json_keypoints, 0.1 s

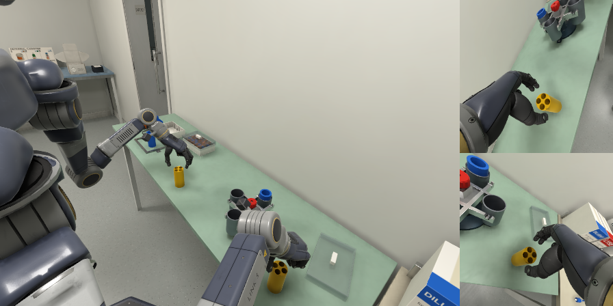R 526 -255 119, 0 1 -100, 100 -1 0, 62, tips 15 9 124, 24 85 125, 6 85 125, -10 40 66, -22 39 59. L 419 305 117, 0 0 -100, -86 51 0, 62, tips 15 -8 124, 23 -85 125, 6 -85 125, -10 -40 66, -22 -39 59. Base. Camera 212 -481 657, 44 74 -51, 88 -48 5
{"right": {"points": [526.5, -256.1, 238.7, 485.3, -255.2, 118.8, 566.9, -255.8, 118.6], "thumb": [15.4, 8.5, 124.5], "index": [23.7, 85.3, 125.4], "middle": [6.1, 85.0, 125.2], "ring": [-9.8, 40.2, 66.3], "little": [-21.5, 39.2, 59.4]}, "left": {"points": [419.7, 305.1, 236.6, 383.7, 326.2, 116.8, 454.8, 284.5, 116.4], "thumb": [15.1, -7.7, 124.5], "index": [23.4, -84.8, 125.1], "middle": [6.5, -85.4, 125.4], "ring": [-10.1, -40.3, 65.7], "little": [-21.7, -39.2, 59.5]}, "base": [0.0, 0.0, 0.000]}

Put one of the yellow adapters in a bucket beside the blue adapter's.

{"right": {"points": [526.4, -256.2, 238.8, 485.1, -255.2, 118.9, 567.0, -255.8, 118.7], "thumb": [15.7, 7.8, 124.4], "index": [23.7, 85.1, 125.5], "ring": [-10.5, 40.3, 65.9], "little": [-21.3, 39.2, 59.4]}, "left": {"points": [419.3, 305.8, 232.8, 383.3, 326.8, 113.0, 454.5, 285.2, 112.7], "thumb": [15.2, -7.3, 124.4], "middle": [6.5, -85.6, 125.5], "ring": [-10.2, -40.2, 65.6], "little": [-21.2, -39.4, 59.0]}, "base": [0.0, 0.1, 0.000]}
